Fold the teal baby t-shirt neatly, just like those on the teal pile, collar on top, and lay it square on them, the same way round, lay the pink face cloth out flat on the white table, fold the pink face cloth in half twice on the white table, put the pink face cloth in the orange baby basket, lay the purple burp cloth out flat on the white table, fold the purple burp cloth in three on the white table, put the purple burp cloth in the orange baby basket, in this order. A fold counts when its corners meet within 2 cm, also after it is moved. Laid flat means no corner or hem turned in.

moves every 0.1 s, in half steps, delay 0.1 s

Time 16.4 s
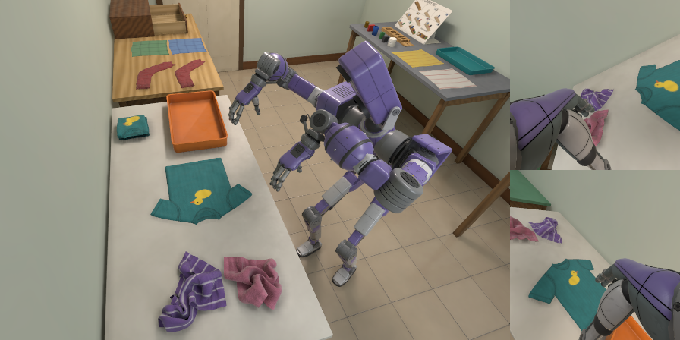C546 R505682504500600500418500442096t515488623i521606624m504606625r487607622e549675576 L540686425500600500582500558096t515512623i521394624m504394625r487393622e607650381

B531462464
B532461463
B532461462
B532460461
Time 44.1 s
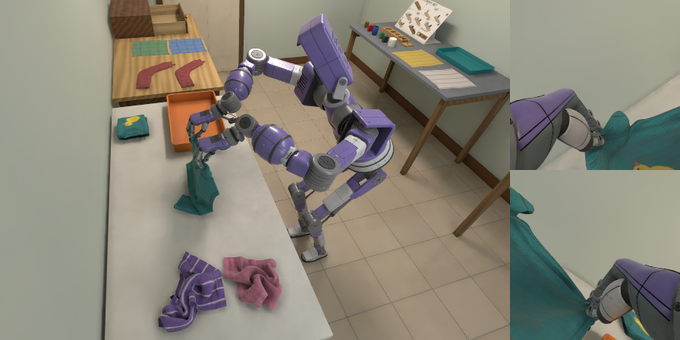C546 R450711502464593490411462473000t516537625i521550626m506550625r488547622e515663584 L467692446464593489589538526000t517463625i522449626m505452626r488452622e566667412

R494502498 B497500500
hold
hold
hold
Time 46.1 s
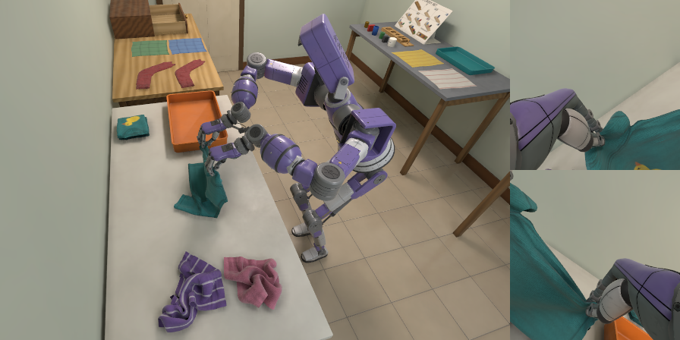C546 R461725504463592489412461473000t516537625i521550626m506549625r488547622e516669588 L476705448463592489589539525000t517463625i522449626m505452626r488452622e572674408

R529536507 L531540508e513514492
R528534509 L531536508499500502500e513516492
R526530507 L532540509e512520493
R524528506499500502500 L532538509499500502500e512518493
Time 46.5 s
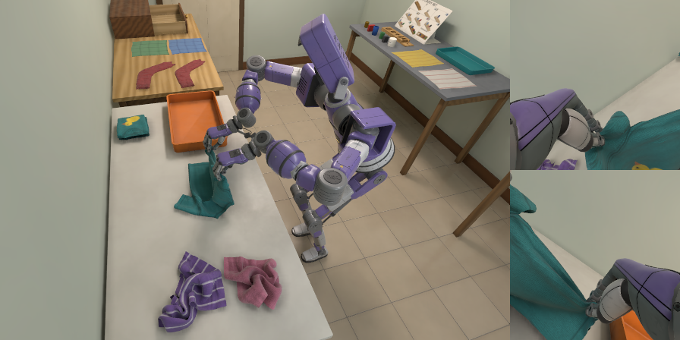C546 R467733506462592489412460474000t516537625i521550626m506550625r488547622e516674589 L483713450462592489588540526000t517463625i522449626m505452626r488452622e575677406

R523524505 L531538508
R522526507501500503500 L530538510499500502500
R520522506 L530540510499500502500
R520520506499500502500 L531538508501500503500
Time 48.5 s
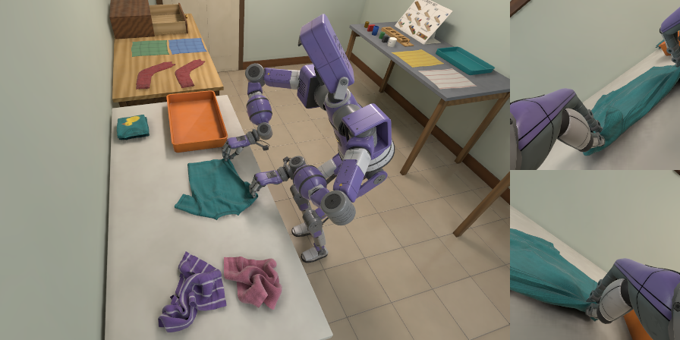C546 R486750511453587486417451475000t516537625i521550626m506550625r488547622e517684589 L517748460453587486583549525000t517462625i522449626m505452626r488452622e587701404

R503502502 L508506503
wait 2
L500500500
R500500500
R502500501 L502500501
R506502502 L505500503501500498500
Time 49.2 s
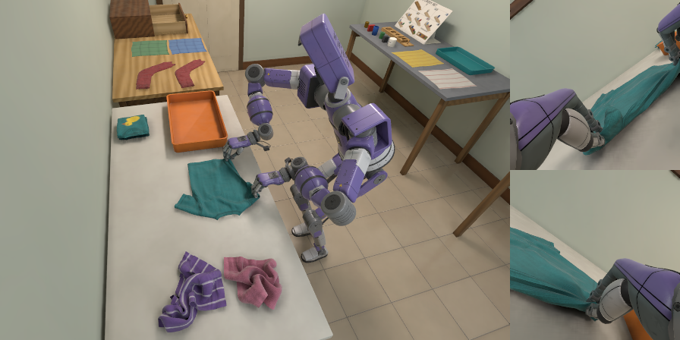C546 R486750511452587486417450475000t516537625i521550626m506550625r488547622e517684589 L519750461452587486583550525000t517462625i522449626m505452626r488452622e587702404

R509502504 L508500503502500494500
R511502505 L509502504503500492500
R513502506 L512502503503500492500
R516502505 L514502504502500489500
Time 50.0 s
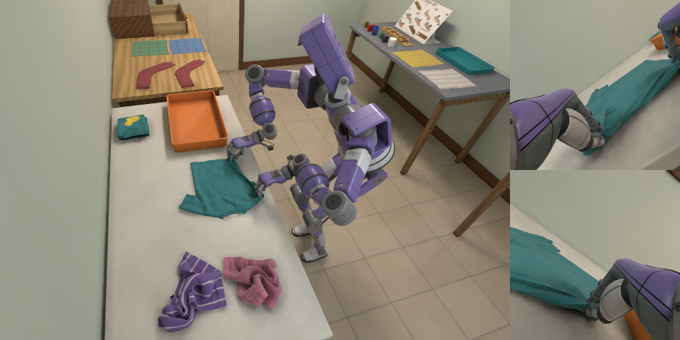C546 R491751513452587486417450475000t516537625i521550626m506550625r488547622e517685590 L523750462462592489588540526000t517463625i522449626m505452626r488452622e587701404

R516502505 L511500505504500491500
R514502504 L512500503503500492500
R512502503 L509502504502500494500
R508502503 L506502502502500494500
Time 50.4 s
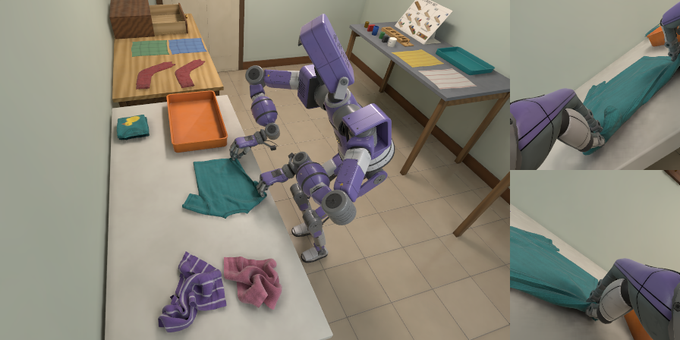C546 R495751514452587486417450476000t516537625i521550626m506550625r488547622e517686590 L526751463468594491590533527000t517463625i522449626m505452626r488452622e587700403

hold
hold
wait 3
Rt503531485i498481491m499492495r500502500
Rt501514493i499496497m499504498r499511501
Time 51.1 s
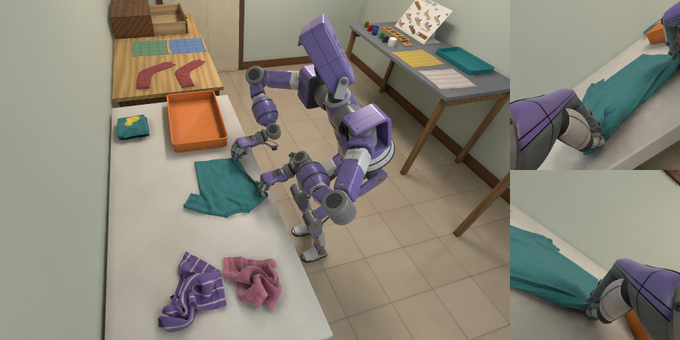C546 R496751515452587486417450476000t516537625i521550626m506550625r488547622e517687590 L527751464470595491591531527000t517463625i522449626m505452626r488452622e587700403

Rt500494499i500513500m499514500r499522502
Rt500486500i500518500m499519501r500516500
Rt500483501i500519499m499518501r501508499
Rt500489501i500511500m500509500r501505498
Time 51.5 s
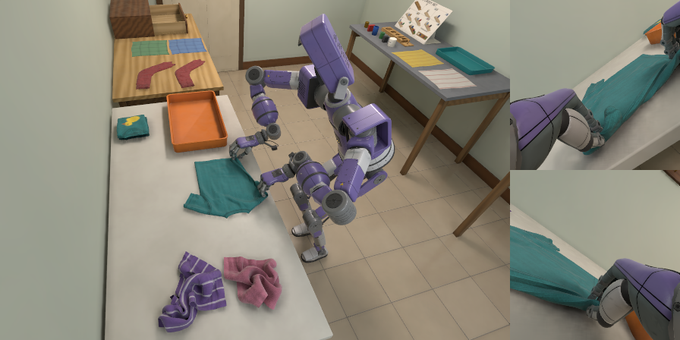C546 R496751515452587486417450476012t515534623i521560625m504562625r487565623e517687590 L527751464470595491591531527000t517463625i522449626m505452626r488452622e587700403

Rt500496500i500503500
Rm500499500
Rt500501500
Rr500501500
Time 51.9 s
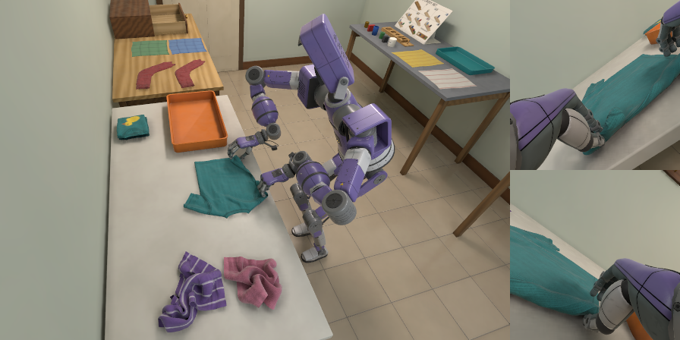C546 R495751515452587486417450476031t515524624i521570625m504570625r488570621e517687590 L527751464470595491591531527000t517463625i522449626m505452626r488452622e587700403

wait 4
R503496502
R505492503499500497500
R507486504501500496500
R509482504502498494500
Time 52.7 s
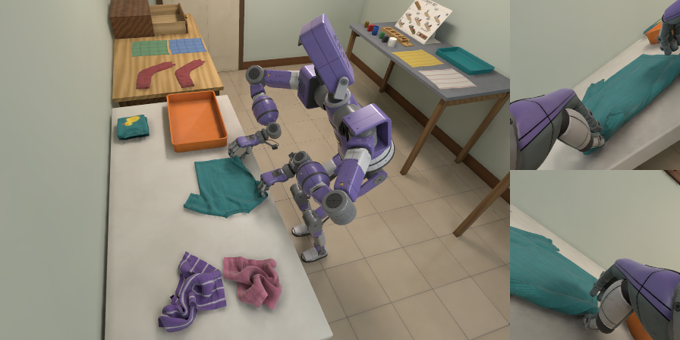C546 R496750515453587486416451476031t515524624i521570625m504570625r488571621e518686591 L527751464470595491591531527000t517463625i522449626m505452626r488452622e587700403

R512478508502498489500
R512476508503500488500
R510474507505500484500
R511474505506500483500
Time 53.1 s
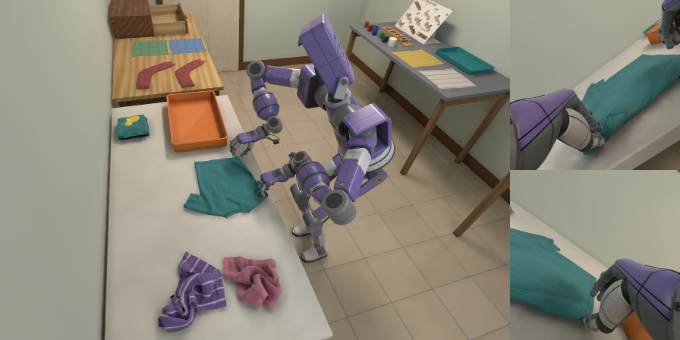C546 R499746517460591488413458474031t515524624i521570625m504570625r488571621e518682594 L527751464470595491591531527000t517463625i522449626m505452626r488452622e587700403

R510472507506500480500
R511472505506500480500
R509474504506500480500
R506478502506500480500
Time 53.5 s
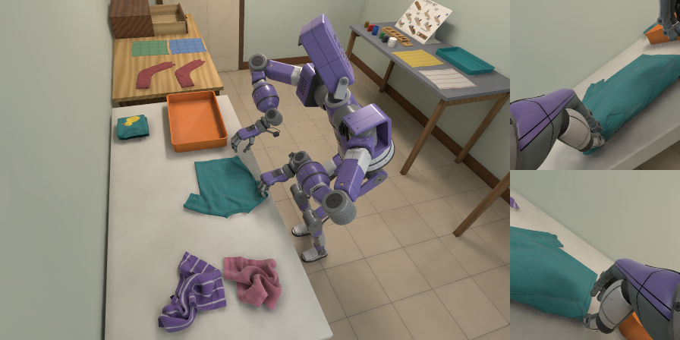C546 R502740518473596492408472473031t515524624i521570625m504570625r488571621e519675597 L527751464470595491591531527000t517463625i522449626m505452626r488452622e587700403

R503484502504500483500
R502488501503500488500
R502494501
hold
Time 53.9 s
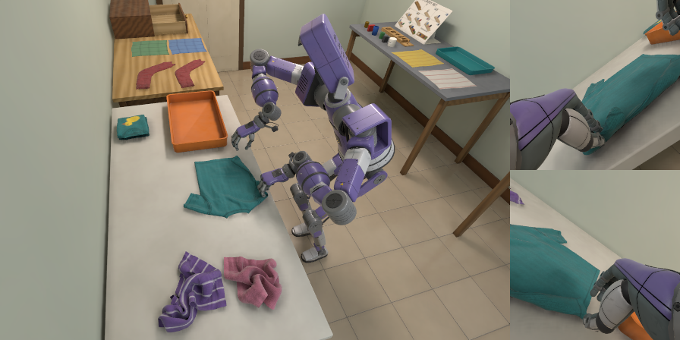C546 R503738518483598495406482472031t515524624i521570625m504570625r488571621e520670598 L527751464470595491591531527000t517463625i522449626m505452626r488452622e587700403

hold
L500494500
L497488501501500498500
L493482500502500494500
L489478498503500492500
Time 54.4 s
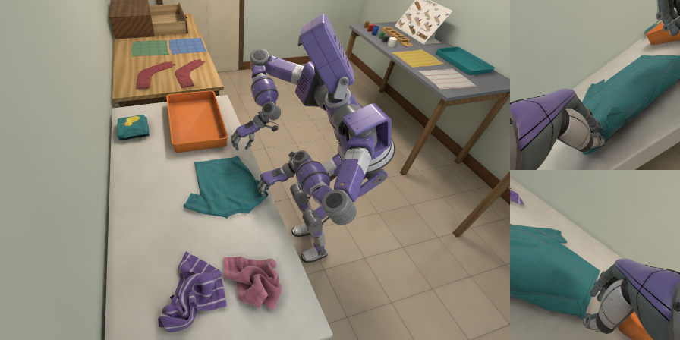C546 R503737518483598495406482472031t515524624i521570625m504570625r488571621e520669598 L527750464471595491591531527000t517463625i522449626m505452626r488452622e587699403

L485474497504500491500
L483472496504500491500
L481476497502500489500
L479478496502500489500
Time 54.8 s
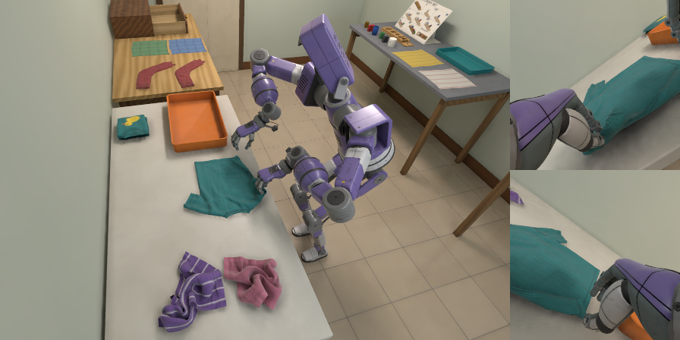C546 R503737518483598495406482472031t515524624i521570625m504570625r488571621e520669598 L524745463477597494593524528000t517463625i522449626m505452626r488452622e586695402

L474478495503500488500e486472500
L471480493505500489500e486472503
L468482494504500491500
L467484493502500489500
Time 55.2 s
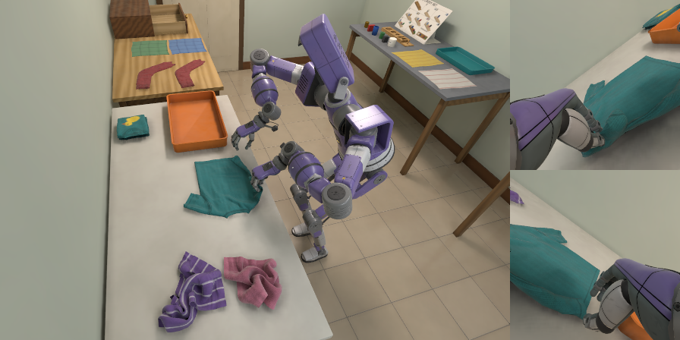C546 R503737518483598495406482472031t515524624i521570625m504570625r488571621e520669598 L520741462485599496595516528000t517463625i522449626m505452626r488452622e583690403

L467488493502500489500
L467492493504500491500
L467498493503500492500
L467502493502500494500
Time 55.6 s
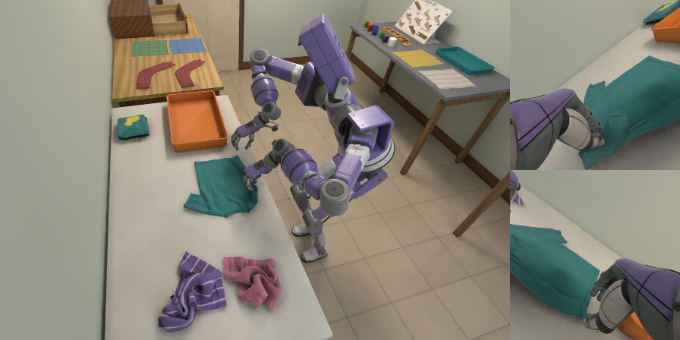C546 R503737518483598495406482472031t515524624i521570625m504570625r488571621e520669598 L513738461492600498596508528000t517463625i522449626m505452626r488452622e580687404

L467506493502500494500
L468510494502500494500
L469512492502500494500e485496509
L470514495e485496509
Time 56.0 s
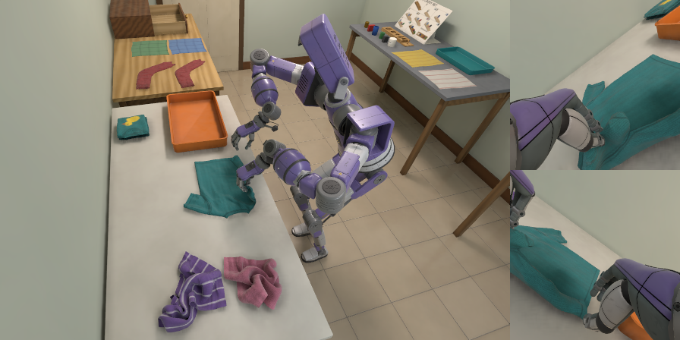C546 R503737518483598495406482472031t515524624i521570625m504570625r488571621e520669598 L506739459497600499596503528000t517463625i522449626m505452626r488452622e577687406

L469516492501500498500
L471516493
L476518494
L477520495500500500500
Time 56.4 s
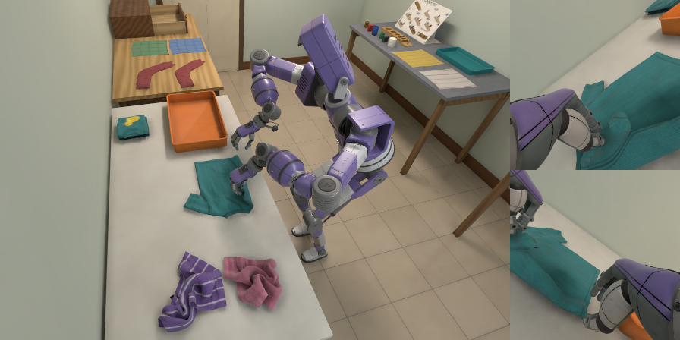C546 R503737518483598495406482472031t515524624i521570625m504570625r488571621e520669598 L500742458499600500596500528000t517463625i522449626m505452626r488452622e574687407

L480520494
L482520495
L488516497
L491512499
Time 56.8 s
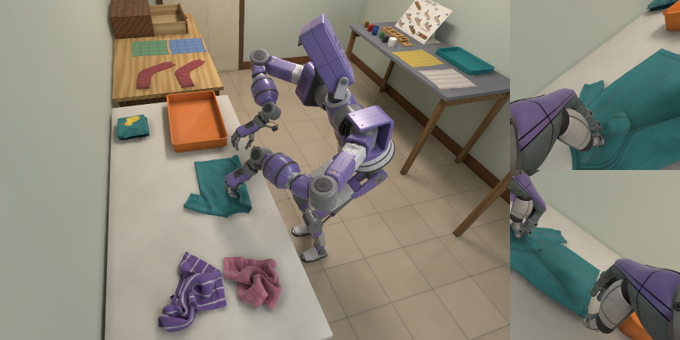C546 R503737518483598495406482472031t515524624i521570625m504570625r488571621e520669598 L496746457500600500596500528000t517463625i522449626m505452626r488452622e572689409

hold
hold
hold
hold
hold
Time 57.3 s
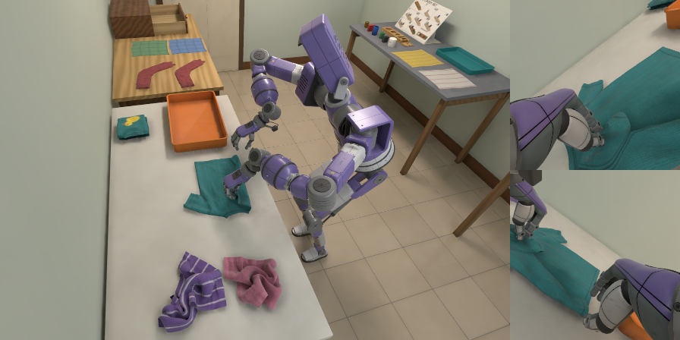C546 R503737518483598495406482472031t515524624i521570625m504570625r488571621e520669598 L495748457499600500596501528000t517463625i522449626m505452626r488452622e572690410

hold
L500502500
L503504499
L503506499
L504508501
L505510503
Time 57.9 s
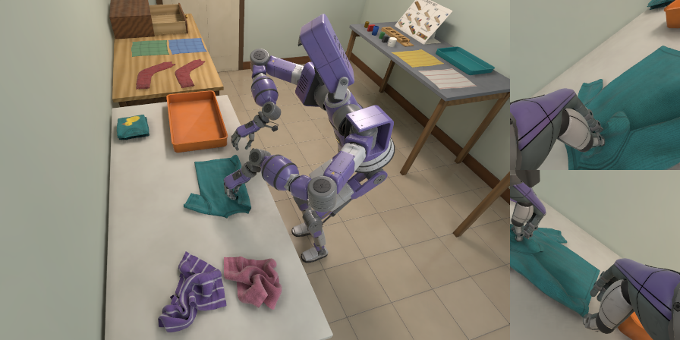C546 R503737518483598495406482472031t515524624i521570625m504570625r488571621e520669598 L495749457499600500596501528000t517463625i522449626m505452626r488452622e572690409

L505510503
L506510502498500499500
L504510501
hold
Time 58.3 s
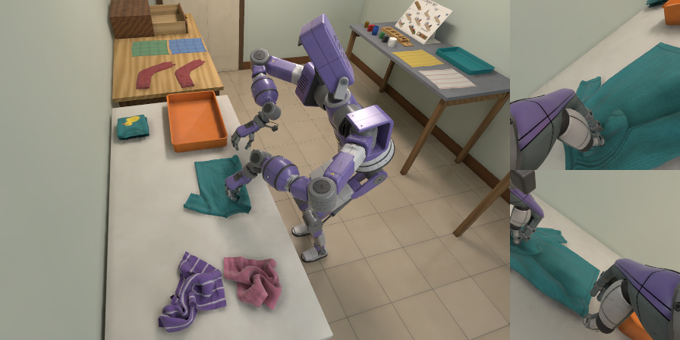C546 R503737518483598495406482472031t515524624i521570625m504570625r488571621e520669598 L496751457500600500596500528000t517463625i522449626m505452626r488452622e572691409

L502504501
hold
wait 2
Lt502467484i497519491m500508495r500498500
Lt500487494i499501499m499493499r500493500
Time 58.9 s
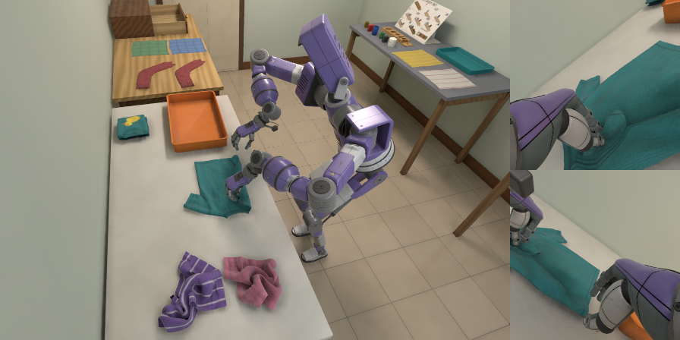C546 R503737518483598495406482472031t515524624i521570625m504570625r488571621e520669598 L497752457500600499596500528000t517463625i522449626m505452626r488452622e572692410

Lt499511499i499484500m499480500r499474502
Lt498521500i499478500m499476502r499472501
Lt499525500i499478498m500482499r500480500
Lt499514500i500488499m500489499r501493498
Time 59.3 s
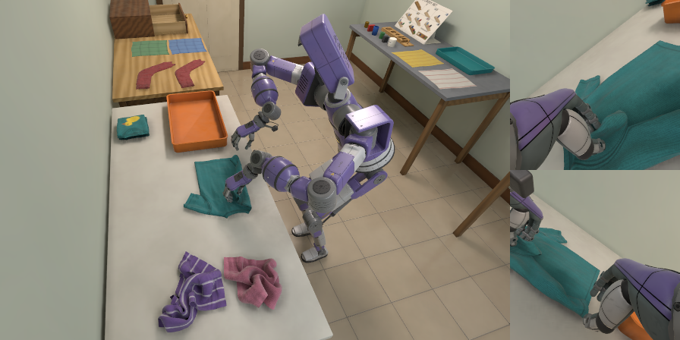C546 R503737518483598495406482472031t515524624i521570625m504570625r488571621e520669598 L497752457500600499596500528028t515474625i521432626m504432626r487427623e572692410

Lt500503499m500495499
Lt500499500
Li500501500
hold
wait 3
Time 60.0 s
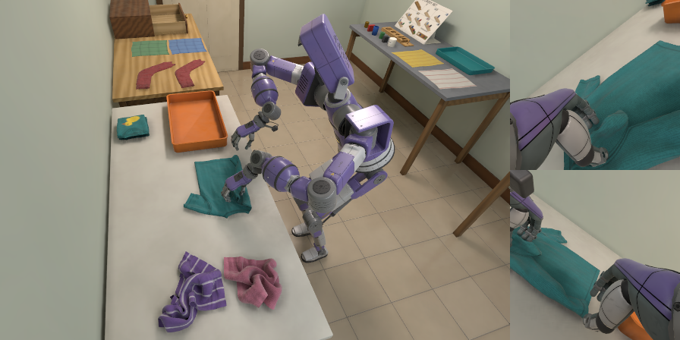C546 R503737518483598495406482472031t515524624i521570625m504570625r488571621e520669598 L497752457500600499596500528042t515482624i521425625m504425625r488424622e572692410

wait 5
L500492500
L500484500
L497472501
L496462499503500499500e497476498
L492452497
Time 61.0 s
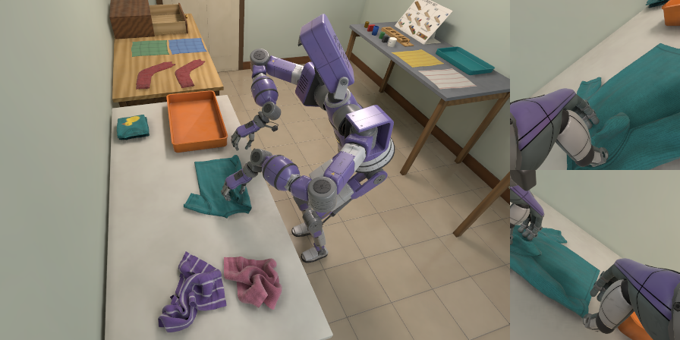C546 R503737518483598495406482472031t515524624i521570625m504570625r488571621e520669598 L497749457500600500596500528042t515482624i521425625m504425625r488424622e572691409

L488450492
L482450488
L473452483
L467456481
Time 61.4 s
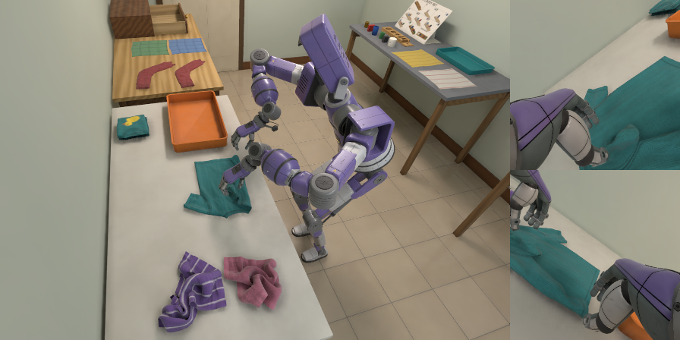C546 R503737518483598495406482472031t515524624i521570625m504570625r488571621e520669598 L494738456500600501596500528042t515482624i521425625m504425625r488424622e571685409

L463464480
L461474479499500502500
L458480480498500503500e486486510
L456484479498500506500e486488510
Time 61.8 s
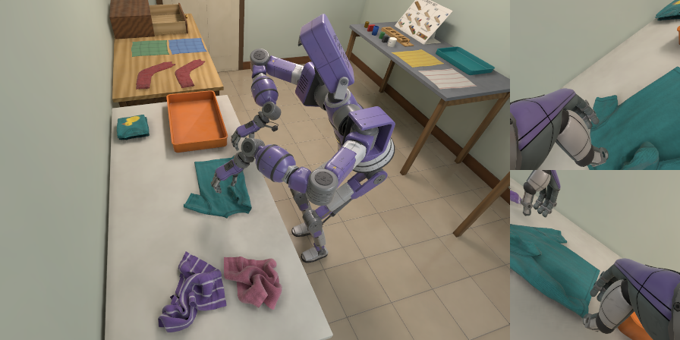C546 R503737518483598495406482472031t515524624i521570625m504570625r488571621e520669598 L487731452500600501596500528042t515482624i521425625m504425625r488424622e569682410

L455486478497500508500
L456490479497500508500
L459494483497500508500
L467498485497500508500
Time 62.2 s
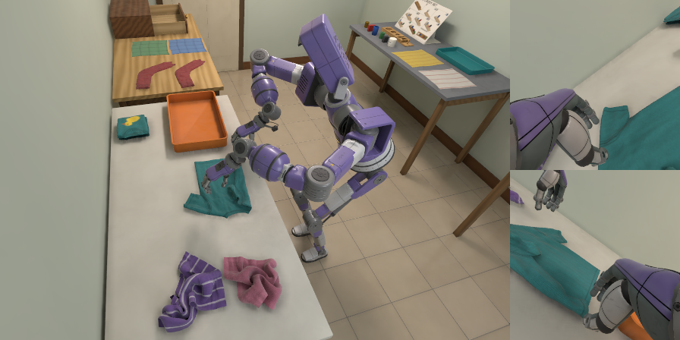C546 R503737518483598495406482472031t515524624i521570625m504570625r488571621e520669598 L477728447496600499596504528042t515482624i521425625m504425625r488424622e566681412

L478500490498500506500
L489500495
hold
hold
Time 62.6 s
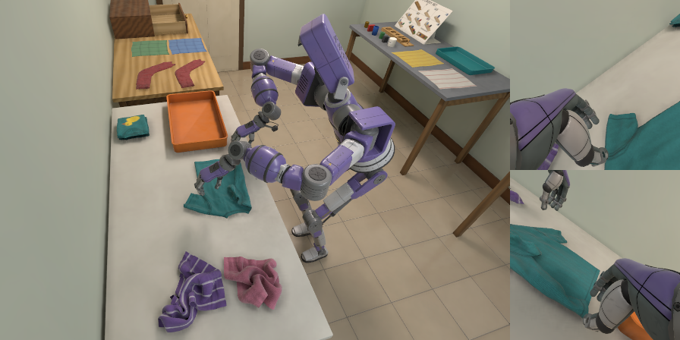C546 R503737518483598495406482472031t515524624i521570625m504570625r488571621e520669598 L472728445492600498596508528042t515482624i521425625m504425625r488424622e565681414

L500500500
Rt500502500i500497500m500497500r500497500 L501500498t500498500i500502500m500502500r500503500
Rt500508500i500491500m500492500r500492500 L509500501500502500500t500492500i500508500m500508500r500509500
R498500499501502498500t500511500i500488500m500488500r500488500 L520500506500504500500t500488500i500511500m500512500r500512500
R497500498t500503500i500498500m500499500r500494500 L532502509500508500500t500489500i500511500m500512500r500512500
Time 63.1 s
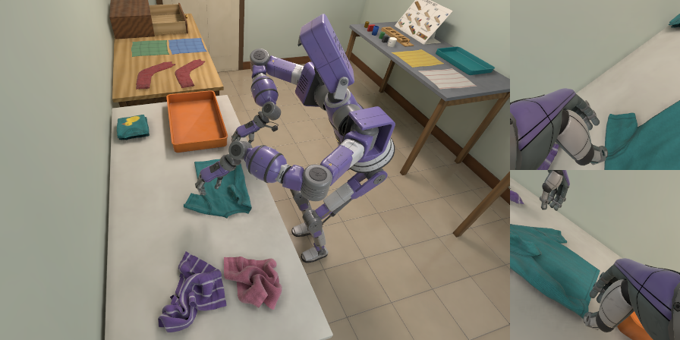C546 R503737518483598495406483472021t515528624i521565626m504565625r488566622e520669598 L473728446492600498596508527033t515478624i521430625m504429625r488430622e565681413

R496500495501502498500t501513496i500493497m500496498r500495500 L542504513500510500500t500490500i500510500m500507500r500505500
R494502494501504496500t500502500i500497500m500497500 L550506516501512498500t500497500i500505500m500505500r500505500e530496476
R493504493501504496500 L556508517501514498500t500497500i500503500m500503500
R494506494502504497500t499498502r500499500 L554510516501514498500m500501500
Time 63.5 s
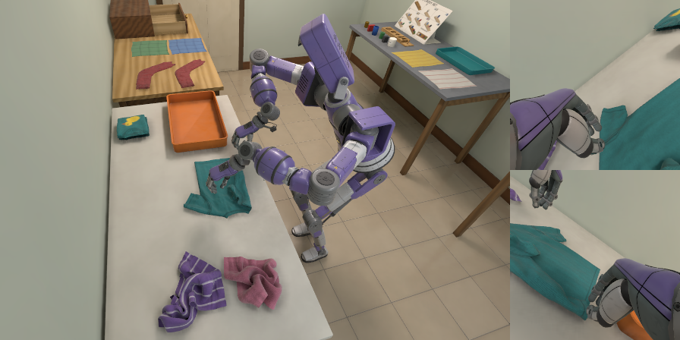C546 R502738517486599496404485474006t516537623i521558625m504559625r488559622e520669597 L482728448492600499598508520012t515467624i521440625m504440625r488439622e570682409

R494506494502506497500t501508498i500495498m500497499 L553516518499512497500t501492498i500505499m500502499
R492506495501506496500t500501500i500499500m500499500 L550516516499510497500t500499500i500501500m500501500
R492506495501506496500i500501500 L548518514501510498500t500494498i500504499m500503499
R493508493501506496500m500501500 L545520515501510498500t499502501i500498501m500500501
